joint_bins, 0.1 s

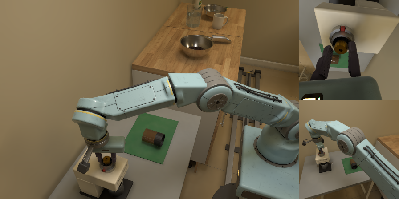R joints -33 56 -1 45 -27 95 75, 631 372 204, 0 0 -100, 94 33 0, 33. Torso joints 513. Base. Camera 340 717 813, 27 -71 -65, -94 -35 0

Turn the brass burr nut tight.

130 129 135 127 122 129 90 117 128 128 128 128
